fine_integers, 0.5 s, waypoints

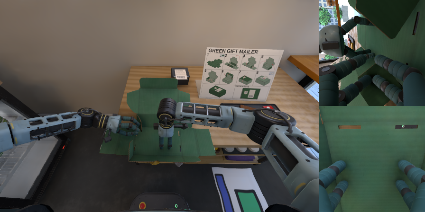R 395 -27 816, 0 0 -100, -100 2 0, 80, tips 19 -48 131, 19 48 131, -19 48 131, -19 -48 131. L 419 109 865, -1 -92 -39, -1 39 -92, 12, tips 19 12 129, 19 -16 129, -19 -8 128, -19 9 129. Base. Head 0 50. Camera 127 2 1380, 64 0 -77, 0 -100 0
39456,-2742,81645,21997,-22412,11,7989,1851,-4793,13112,1857,4816,13121,-1857,4817,13110,-1857,-4835,13097,41944,10882,86461,67,-26061,17317,1171,1871,1163,12937,1857,-1629,12919,-1857,-790,12825,-1857,908,12873,0,0,0,-7,8729

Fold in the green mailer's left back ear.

39440,-2777,80793,22173,-22258,-118,7986,1782,-4879,13128,1857,4800,13064,-1857,4787,13083,-1857,-4772,13091,44964,6295,85251,657,-26266,17712,1790,1871,1692,13043,1857,-1720,13058,-1857,-1790,13105,-1857,1746,13083,16,-13,4,-3,8714
